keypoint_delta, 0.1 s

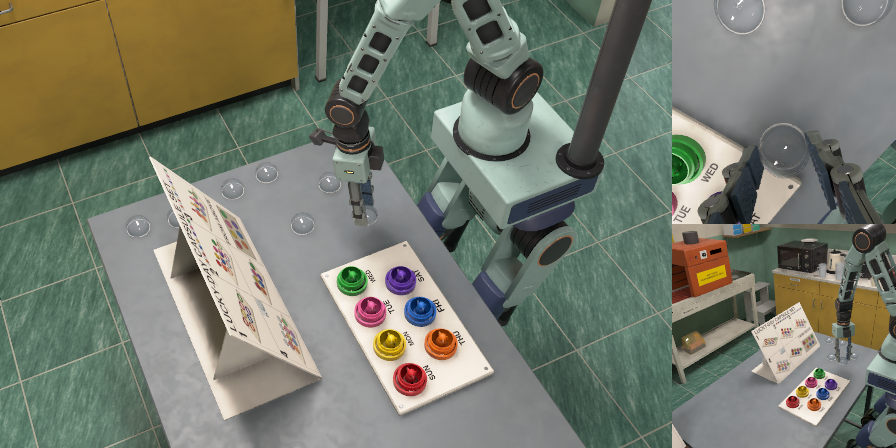R 53 1265 1057, 13 99 -3, 26 -1 97, 43. Base. Camera 2160, 0 78 62, 100 0 0

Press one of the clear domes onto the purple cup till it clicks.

R517491455508500507496500493 B500500500
